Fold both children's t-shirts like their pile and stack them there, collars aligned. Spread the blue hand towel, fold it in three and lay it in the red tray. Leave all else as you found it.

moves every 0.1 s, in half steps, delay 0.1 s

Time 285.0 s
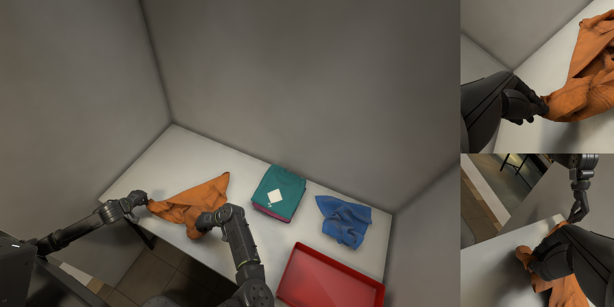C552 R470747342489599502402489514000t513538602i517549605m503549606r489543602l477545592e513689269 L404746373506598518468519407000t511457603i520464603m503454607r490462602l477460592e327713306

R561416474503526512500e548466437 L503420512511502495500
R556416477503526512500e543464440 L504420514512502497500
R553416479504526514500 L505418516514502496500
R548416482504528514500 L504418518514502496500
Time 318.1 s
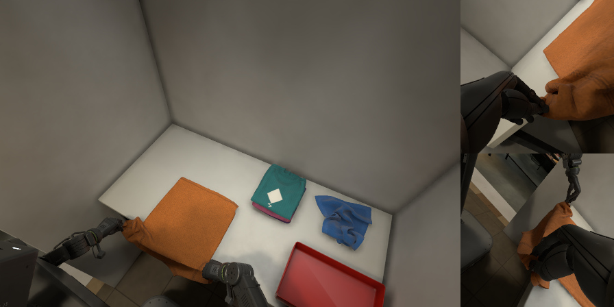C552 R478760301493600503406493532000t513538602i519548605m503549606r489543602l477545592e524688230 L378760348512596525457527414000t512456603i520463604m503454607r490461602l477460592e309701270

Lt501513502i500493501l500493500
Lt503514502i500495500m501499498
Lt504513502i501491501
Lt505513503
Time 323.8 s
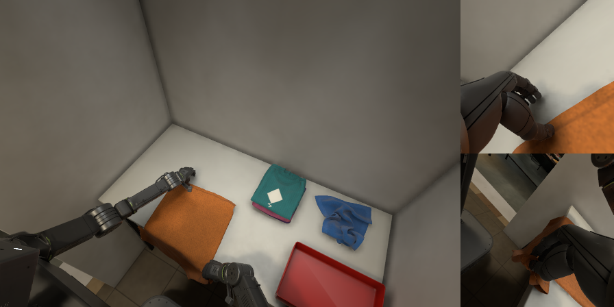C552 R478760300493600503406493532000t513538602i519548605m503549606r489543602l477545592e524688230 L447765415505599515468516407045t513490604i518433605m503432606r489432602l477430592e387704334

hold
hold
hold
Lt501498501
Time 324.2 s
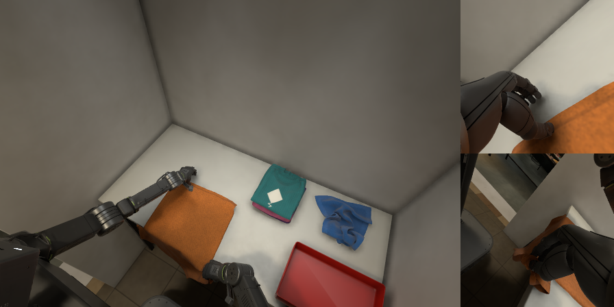C552 R478760300493600503406493532000t513538602i519548605m503549606r489543602l477545592e524688230 L447765416505599516468517407043t513488604i518433605m503432606r489432602l477430592e389703335

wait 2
L497506499
Lt500499500
B501500500
B508500500
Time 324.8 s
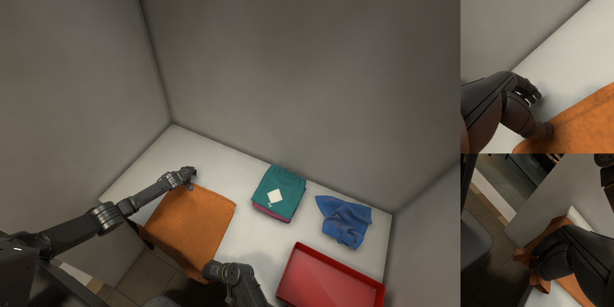C552 R478760300493600503406493532000t513538602i519548605m503549606r489543602l477545592e524688230 L448765416505599516468517407043t513488605i518433605m503432606r489432602l477430592e389703335

Lt500499500 B520500500
B530500500
B534500500
Lt501500500 B529500499
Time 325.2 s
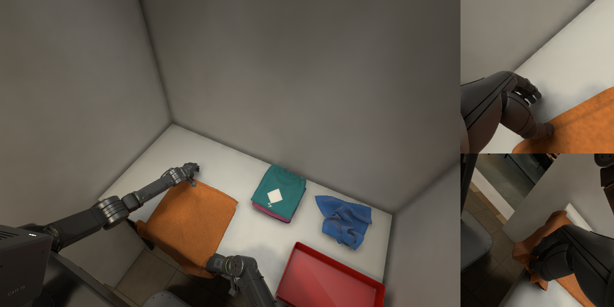C552 R483760308493600503406493532000t513538602i519548605m503549606r489543602l477545592e528688237 L452765424506599516468517407044t512489605i518433605m503432606r489432602l477430592e393702341

B516500499
hold
Lt503497501
Lt503498501
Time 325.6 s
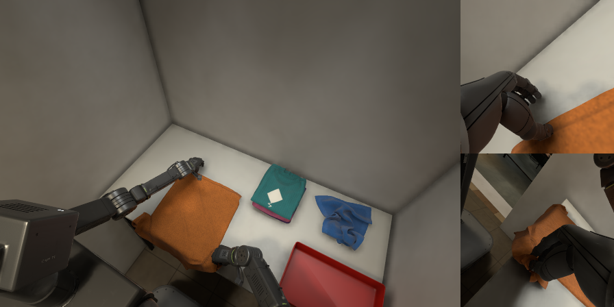C552 R486760314493600503406493533000t513538602i519548605m503549606r489543602l477545592e532688243 L456765430505599515467516407043t512488604i518433605m503432606r489432602l477430592e396703348

hold
Lt501503500
Lt501503500
hold
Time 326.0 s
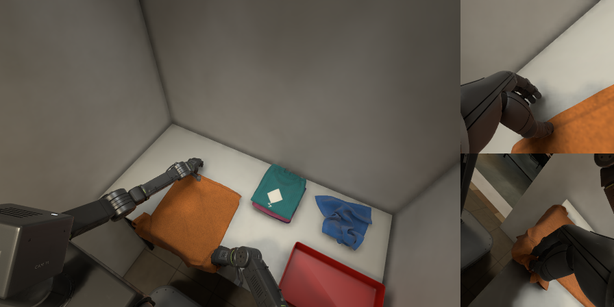C552 R486760313493600503406493533000t513538602i519548605m503549606r489543602l477545592e531688243 L455765429505599516467517407042t513487605i518433605m503432606r489432602l477430592e396703348

L496506498502500499500t502502500
hold
L496506498t501503500
hold
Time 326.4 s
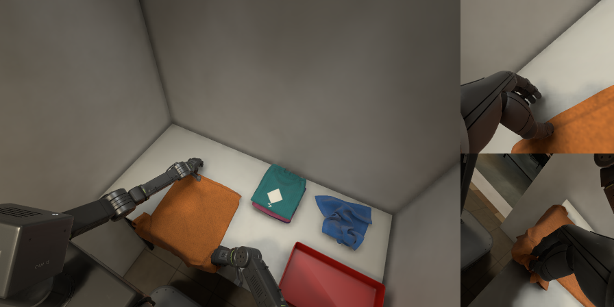C552 R486760313493600503406493533000t513538602i519548605m503549606r489543602l477545592e531688243 L455765429506599516467517407043t513488604i518433605m503432606r489432602l477430592e396703348

hold
L497498499500500500500
hold
Lt501503501
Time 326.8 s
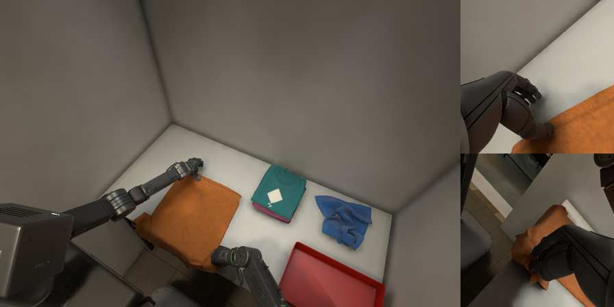C552 R486760313493600503406493533000t513538602i519548605m503549606r489543602l477545592e531688243 L455765429506599516467517407043t513488604i518433605m503432606r489432602l477430592e396703348

hold
L498500497
R499500498
R501506502 Lt501502500
R505512504
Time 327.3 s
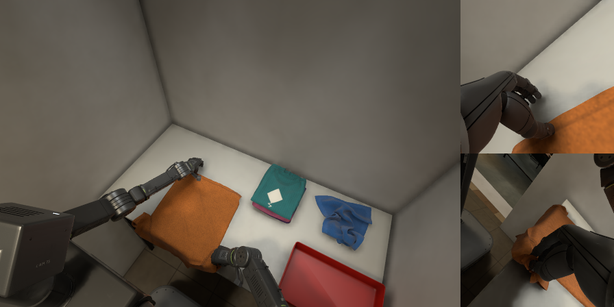C552 R486760313493600503406493533000t513538602i519548605m503549606r489543602l477545592e531688243 L455765430506599516467517407044t513489605i518433605m503432606r489432602l477430592e396703348

R507518507
R509518506t502512495i498490496m500493497
R508512505t501509497i499492497m500494497
R506506501t501508497m500495497
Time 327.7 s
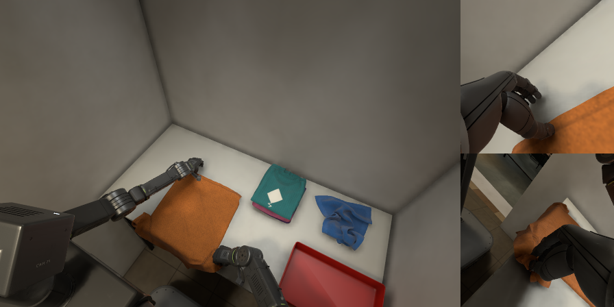C552 R487763314493600502406493533000t513538602i518548605m503549606r489543602l477545592e531689244 L455765430506599516467517407045t513490605i518433605m503432606r489432602l477430592e396703348

R504502500t501502499i500495498m501497498r500502500l500502500
R503502498t500494501i499500499m501501499r500507500l499506500 Lt500501499
Rt500486502i499506500m500506499r501509500l500510500
R501500497t500490502i500504501m500503500r500507500l500506500
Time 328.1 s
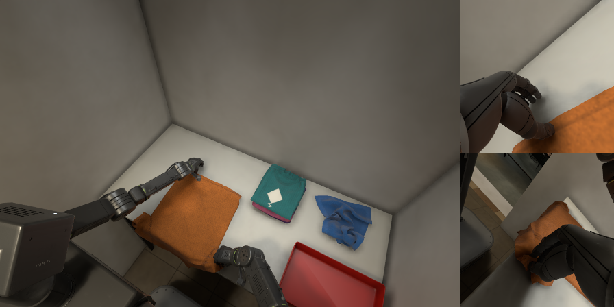C552 R488764315493600503406493533002t513534603i518548605m504549605r489547602l476548592e531690244 L455765430506599516467517407045t513490604i518433605m503432606r489432602l477430592e396703348

R502500499t500488501i500508501m500507500r500509500l500508500
R503500498t500495500i500503500m500503500r500505500l500505500
R505498497t500492500i500508500m500508500r500509500l500509500
R507492496t500498500i500502500m500502500r500503500l500503500 Lt500500501
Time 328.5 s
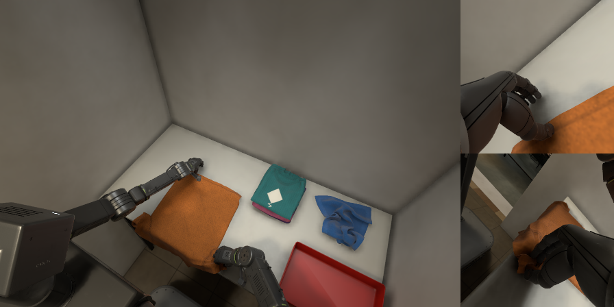C552 R489764314493600503406493533021t513522604i518556605m503556605r490556602l477558592e531690244 L455765430506599516467517407044t513490604i518433605m503432606r489432602l477430592e396703348

R516476495500504500500t500494500i500507500m500506500r500507500l500507500
R523460495500508500500t500498500i500502500m500502500r500502500l500503500
R524450501500512500500t500494500i500506500m500506500r500505500l500506500
R517448513500516500500m500504500
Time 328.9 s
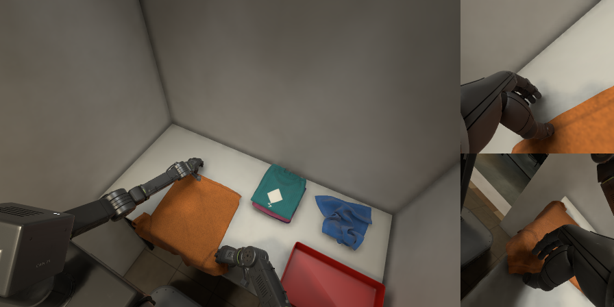C552 R492760314493600503407493535031t513517604i518562606m503561605r489562602l476564592e532687242 L455765429506599516467517407044t513489605i518433605m503432606r489432602l477430592e396703348

R509452537500524500500i500503500
R501454558500530500500
R494456581501536502500
R491460595501540502500
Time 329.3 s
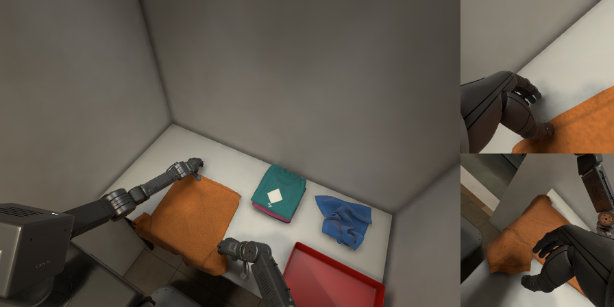C552 R494753319494600504412493546039t513514604i518565606m503565605r489565602l476567592e533684242 L455765429506599516467517407044t513489605i518433605m503432606r489432602l477430592e396703348

R490464608501544502500
R488468613501546502500e490510570
R488474613503548501500
R490482608502546499500
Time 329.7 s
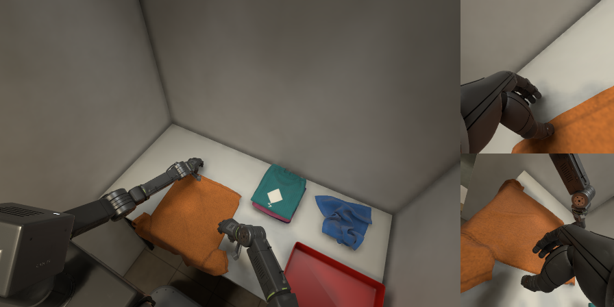C552 R493746339494600505428492569039t513513604i518565606m503565605r489565602l476568592e532686251 L455765429506599516467517407044t513489605i518433605m503432606r489432602l477430592e396703348

R490490598502544499500
R492498592502542499500
R493506587502542499500 Lt500501499
R494510584502542499500
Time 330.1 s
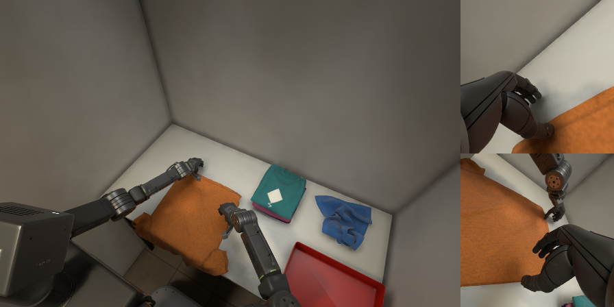C552 R492744356495600507448492585039t513513604i518565606m503565605r489565602l476568592e529689263 L455765430506599516467517407044t513489605i518433605m503432606r489432602l477430592e396703348

R493516582501542497500
R494522581501540497500
R493528580499540498500
R494532574499538498500 Lt500500501
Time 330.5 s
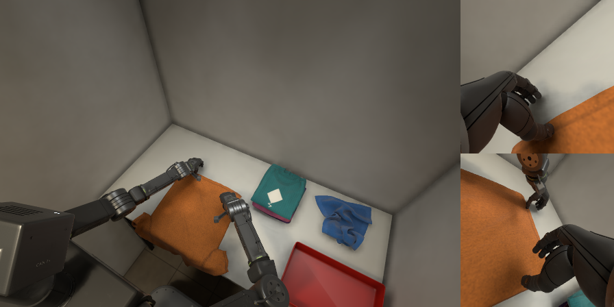C552 R491747371497600507470492595039t513513604i518565606m503565605r489565602l476568592e522693273 L455765430506599516467517407045t513490604i518433605m503432606r489432602l477430592e396703348

R495532560499534498500
R497526544501526497500 Lt499500501
R497516525
hold
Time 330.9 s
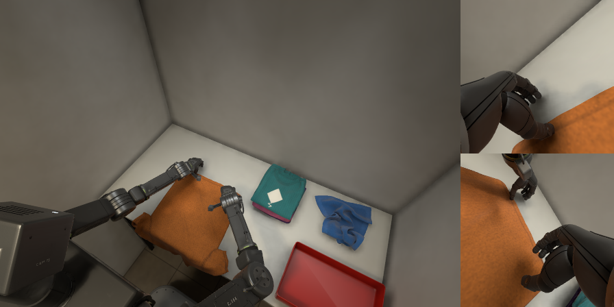C552 R490752381499600507488493599039t513513604i518565606m503565605r489565602l476568592e513697283 L455765430506599516467517407044t513489605i518433605m503432606r489432602l477430592e396703348

Lt499500500
hold
R498500497500500500500
R499500498
R503506505
R507516515
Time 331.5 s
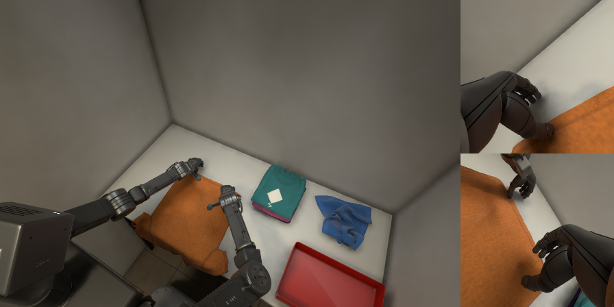C552 R490753382499600507490493599039t513513604i518565606m503565605r489565602l476568592e511697284 L455765430506599516467517407044t513489605i518433605m503432606r489432602l477430592e396703348

R511530526497500499500
R515542535
R512546535497500499500
R509542525497500499500
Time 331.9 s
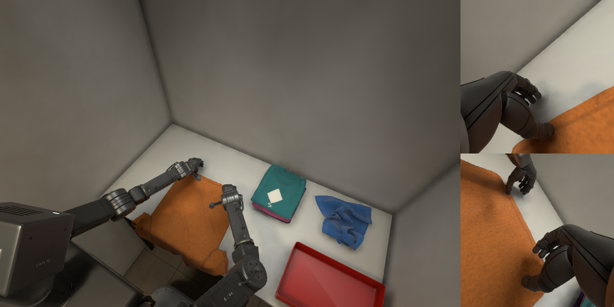C552 R492757386499600506490494599039t513513604i518565606m503565605r489565602l476568592e508697288 L455765429506599516467517407044t513489605i518433605m503432606r489432602l477430592e396703348

R506536513
R504530507 Lt499500499
R502522503499500498500
R501514502
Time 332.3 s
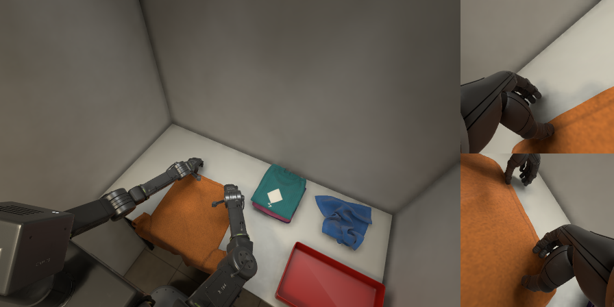C552 R494765389499600504489496599039t513513604i518565606m503565605r489565602l476568592e502697294 L455765430506599516467517407044t513489604i518433605m503432606r489432602l477430592e396703348

R498508501497500499500
hold
Rt500501500
R500504496t500502500 Lt500500501
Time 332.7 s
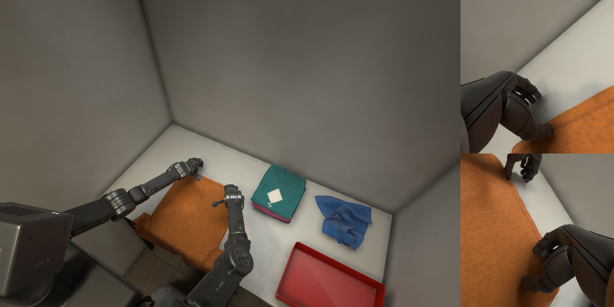C552 R494766390500600503489497599040t513512604i518565606m503565605r489565602l476568592e499696296 L455765429506599516467517407044t512489604i518433605m503432606r489432602l477430592e396703348

hold
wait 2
Rt500502501
Rt500503501
Lt500501500 B501500500
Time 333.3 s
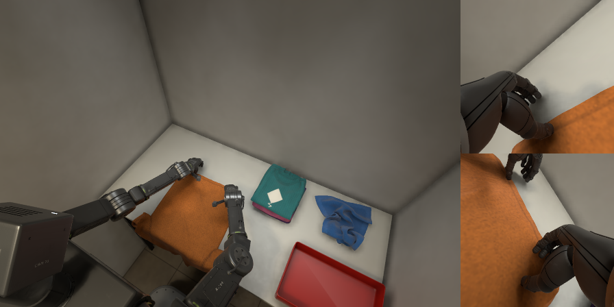C552 R494766390500600503489497599040t513513604i518565606m503565605r489565602l476568592e499696296 L455765429506599516467517407044t512489605i518433605m503432606r489432602l477430592e396703348

Rt500503500 B508500500
B519501500
Lt501500500 B531501500
B540501500
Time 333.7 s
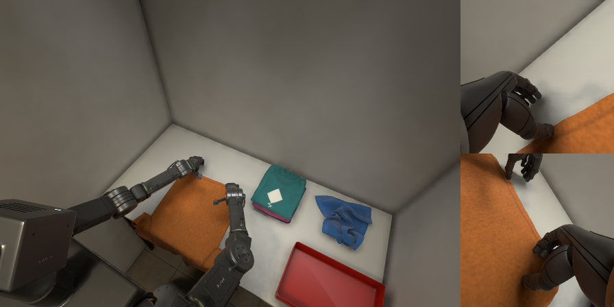C552 R495766392500600503489497599038t513514605i518565606m503565605r489565602l476568592e501696299 L456765432506598516467517407044t512489605i518433605m503432606r489432602l477430592e398702351

B545501500
Rt499502499 B546501501
B543501501
Lt500499500 B537501500
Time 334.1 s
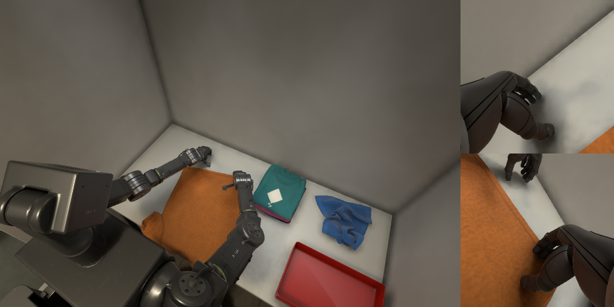C552 R504766409500600502489498599040t513513605i518565606m503565605r489565602l476568592e509696316 L465765449506599516467517407045t513490605i518433605m503432606r489432602l477430592e406702367

B528501500
B517500500
hold
Rt498503500 Lt500499500
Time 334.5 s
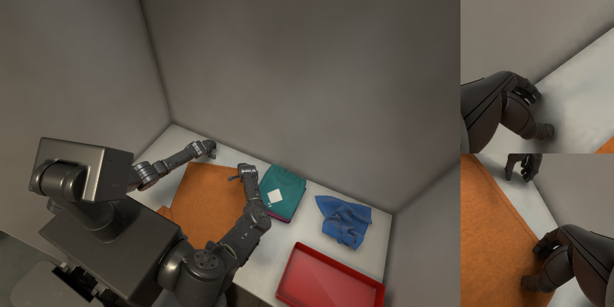C552 R510766421500600502489498599039t513513604i518565605m503565605r489565602l476568592e516696326 L471765461506599516467517407045t513490605i518433605m503432606r489432602l477430592e412703378

Lt500499500
hold
Rt500499501
L500500500
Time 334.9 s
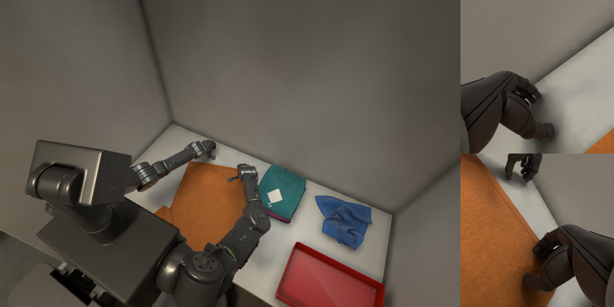C552 R510766420500600503489497599036t512516604i518565606m503565605r489565602l476568592e515696326 L471765460506599516467517407044t513489605i518433605m503432606r489432602l477430592e412703378

Rt500499500
Rt500499500
Rt500498500
hold
Rt500497501
hold
R499498498t500497501 Lm500501500
L498490497498500501500
Rt500496500 L496480493497498502500t500499500i500501500r500501500l500501500
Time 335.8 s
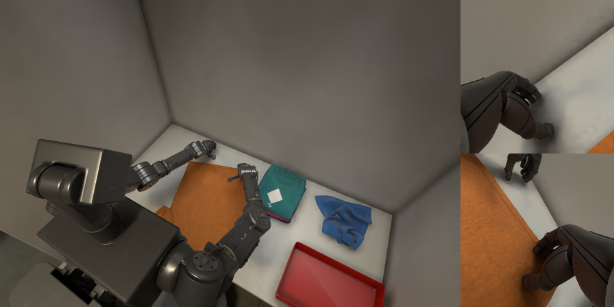C552 R510766421500600503489497599038t512514605i518565606m503565605r489565602l476568592e515696327 L471765460506599516467517407043t513489605i518433605m503433606r489432602l477430592e412703378

R500500496 L489470486494496501500
L483464477492492503500m500501500r500502500l500501500
L471468461492488503500t500496500i500502500m500502500r500501500l500501500
Rt500499500 L463476448490482504500t500499500r500501500l500501500
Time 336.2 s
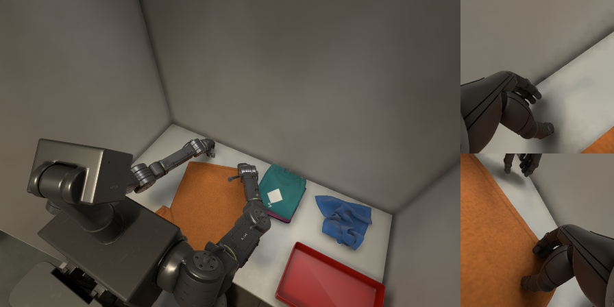C552 R510766421500600503489497599040t512512605i518565606m503565605r489565602l476568592e515696327 L469761458504599513470513406042t513488605i518434605m503433606r490433602l477431592e408705377

L451486429489476502500i500501500l500501500
L445492419489472502500
L443498416491472501500
Rt501500500 L447502420492474503500
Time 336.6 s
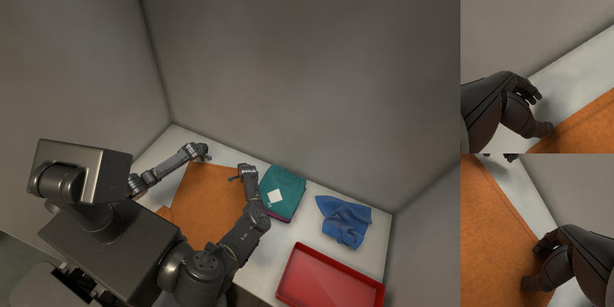C552 R510766421500600503489497599040t512512605i518565606m503565605r489565602l476568592e515696326 L461758446502600507483508402039t513487605i518435605m503435606r490434602l477432592e399712371

Rt501500500 L457514430494480501500
L467526440496484500500
L478534457
L487534472
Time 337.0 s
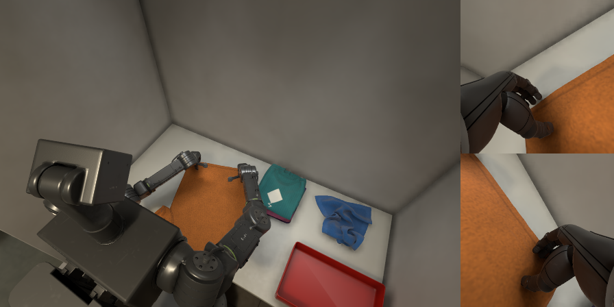C552 R510766420500600503489497599040t512513605i518565606m503565605r489565602l476568592e515696326 L453761434501600504495504400039t513487605i518435605m503435606r490434602l477432592e393718362

L494526487498498501500
L497520495
Rt500501500
L499504498
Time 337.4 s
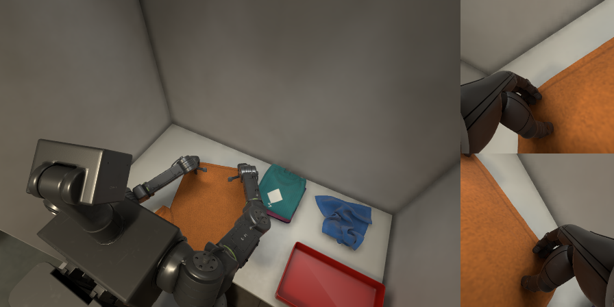C552 R510766420500600503489497599040t512513605i518565606m503565605r489565602l476568592e515696326 L452766432500600503496503400039t513487605i518435605m503435606r490434602l477432592e392720359

hold
hold
R501500497500502500500t501501500 L503498505500504500500e501494513
R503500498500506500500 L508498514500506500500e503490520
R509500499502512499500 L515498524500512500500
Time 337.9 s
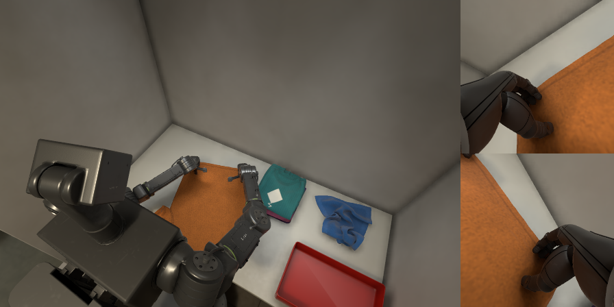C552 R510766420500600503489497599039t512513604i518565606m503565605r489565602l476568592e515696326 L452766432500600503496503400039t513487605i518435605m503435606r490434602l477432592e392720359

R512500500502514499500 L519500531500514500500
R513500499502516499500 L522498536500516500500
R514500500501518502500 L525498536500518500500t500499500
R514500500500518500500t499501500 L525498536502518499500
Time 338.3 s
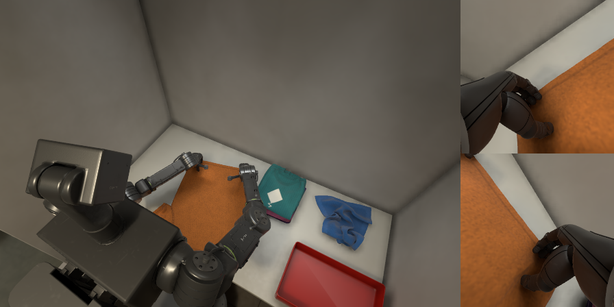C552 R512766421500600503498497600039t514514604i518565606m503565605r489565602l476568592e515696326 L456766438500600503487503401040t513487605i518435605m503435606r490434602l477432592e394717364

R514500500502518499500 L527498535502518499500
R514500500502516499500 L527498535502516499500
R514500500502518499500 L528498534500516500500
R514500500500518500500t498500500 L528498534500516500500
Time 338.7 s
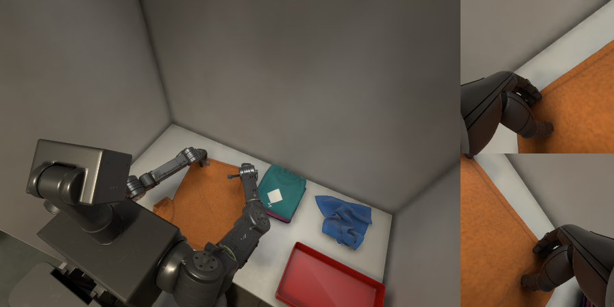C552 R514766421500600503507497600039t513514604i518565606m503565605r489565602l476568592e515697326 L460766444501600503478504403040t513487605i518435605m503435606r490434602l477432592e398714369

R513500501500516500500 L529498531500516500500
R513500501500514500500 L526498526502514499500
R510500501502512499500 L519498519502510499500
L512498511t500499500
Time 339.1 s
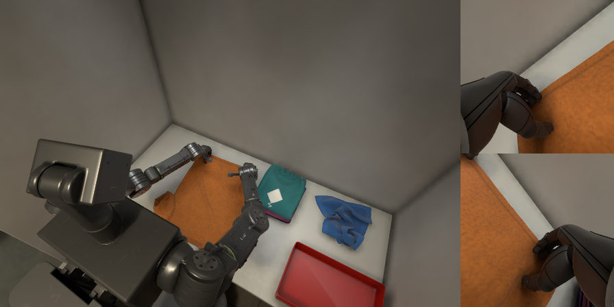C552 R517766422500600503518497598039t512514604i518565606m503565605r489565602l476568592e514697327 L466766450501600503468503405039t513487605i518435605m503435606r490434602l477432592e403709374

L505498504
Rt499500500
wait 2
R501490497 L498492497500502500500
R500480496502498499500 L498486497
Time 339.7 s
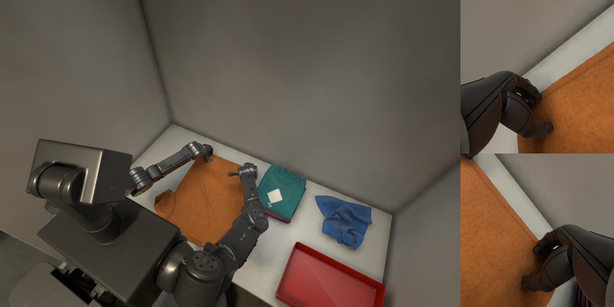C552 R517766422501600503520497598039t512514604i518565606m503565605r489565602l476568592e514697327 L467766451501600504467504406039t513487605i518435605m503435606r490434602l477432592e405708375

R499464494502496499500 L498476497500502500500
R497454492504494500500t501500500 L498466497500502500500
R496448490504494500500 L499462494500504500500
R495448489504492500500 L499462494500506500500
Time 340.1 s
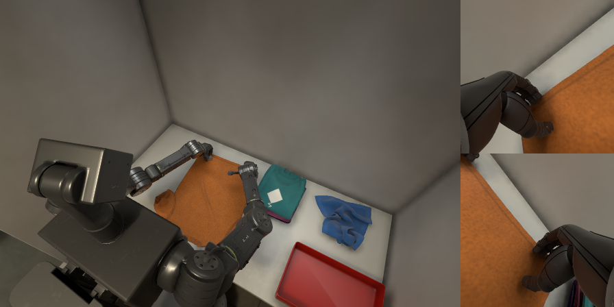C552 R517762422501600504518496598039t512514604i518565606m503565605r489565602l476568592e517697325 L466763451501600503466504406039t513486605i518435605m503435606r490434602l477432592e403708376

R494452487503492501500 L499464494500506500500
R494456487503490501500 L498464497500506500500
R492460486503488501500 L498466497500506500500
R493464485502488499500 L499468498500506500500
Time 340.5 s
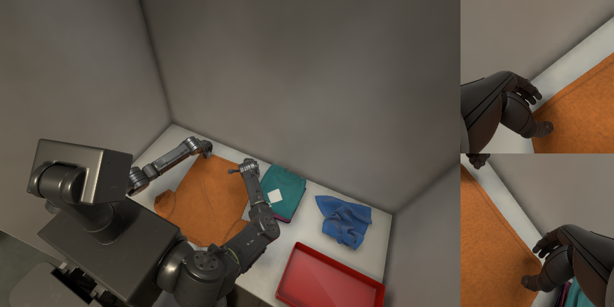C552 R516753420501600506514494599039t512514604i518565606m503565605r489565602l476568592e523696321 L466757450501600503463504407039t513486605i518435605m503435606r490434602l477432592e401708376

R492468484502488499500 L501468497500506500500
R491468482503486501500e527486486 L501470497500508500500
R492470479503484501500 L502470496500508500500
R492468476503482501500 L503470498500508500500
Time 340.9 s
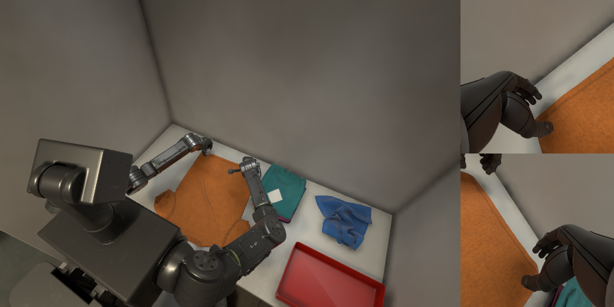C552 R515748418501600508506492599039t512514604i518565606m503565605r489565602l476568592e527695318 L466751450501600503459504409039t513486605i518435605m503435606r490434602l477432592e399708377

R491470475500482500500 L505470497500508500500
R492470472500480500500 L505470497500508500500
R491470470503480501500 L506470494500510500500
R491470470503478501500 L506470494500510500500
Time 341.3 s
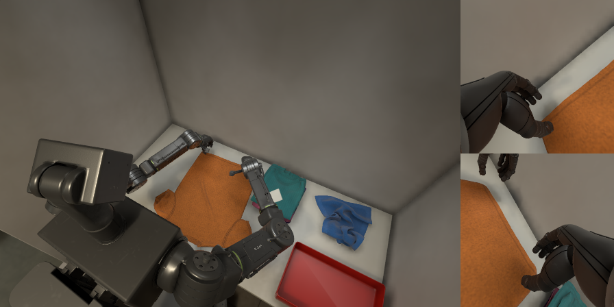C552 R514743415500600509497491600039t512514604i518565606m503565605r489565602l476568592e532693314 L467747450501600503455504411039t513486605i518435605m503435606r490434602l477432592e399707378

R492472468503478501500 L506472494500510500500
R490472466501476502500 L508472495502510499500
R489474464501474502500 L508472495502512499500
R491474463501472502500r500501500 L510472494500512500500
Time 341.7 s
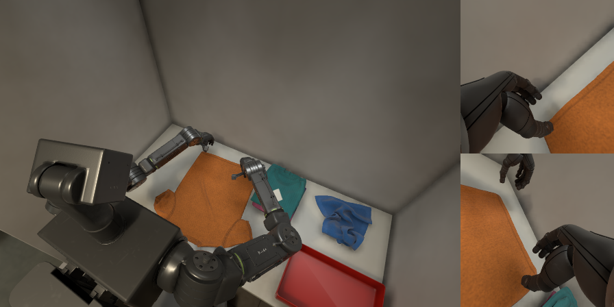C552 R512738409499599510482489598039t512514604i518565606m503565605r489565602l476568592e537691309 L469742449502600503449504414039t513486605i518435605m503435606r490434602l477432592e398706379

R490474461501470502500 L510472494500512500500
R489476460501470502500 L513472494500512500500t500501500m500499500
R490476457501470502500 L513474494500514500500
R489478455501468502500 L513474494500514500500
